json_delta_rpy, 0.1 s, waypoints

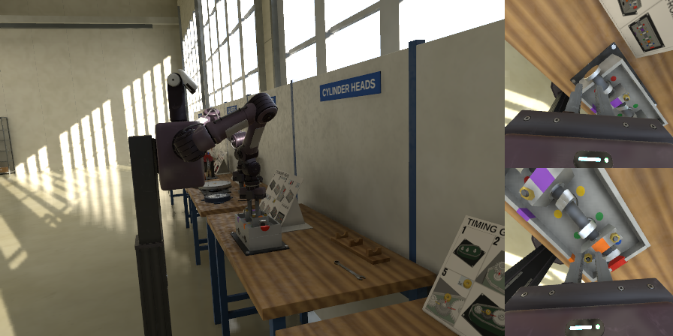R 351 -26 153, 0 0 -100, 82 -58 0, 20. L 370 192 198, 0 1 -100, 69 -72 0, 22. Base. Camera -65 -1566 579, 26 96 -13, 96 -27 -6

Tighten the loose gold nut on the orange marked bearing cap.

{"right": {"position": {"x": 0.3, "y": -0.2, "z": 0.1}, "rotation": {"roll": -0.2, "pitch": 0.2, "yaw": 48.8}}, "left": {"position": {"x": 0.0, "y": -0.2, "z": -0.2}, "rotation": {"roll": 0.1, "pitch": 0.0, "yaw": -0.2}}, "base": {"forward": 0.0, "left": -0.1, "turn_left": 0.0}}
